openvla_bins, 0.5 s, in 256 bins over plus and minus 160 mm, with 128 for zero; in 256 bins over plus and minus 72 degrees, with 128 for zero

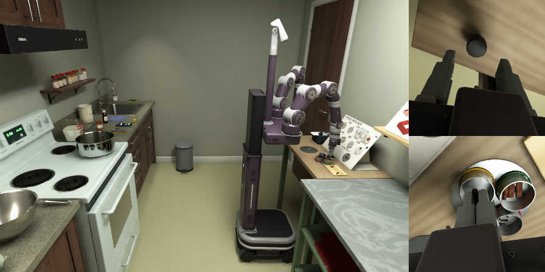R 897 125 1800, 1 93 35, -48 31 -82, 6. L 760 -47 2175, 0 94 35, 25 34 -91, 54. Base. Camera 808, 0 -94 -35

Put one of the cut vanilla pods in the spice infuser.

129 136 130 128 128 128 17 128 128 128 128 128 128 146 128 128 128
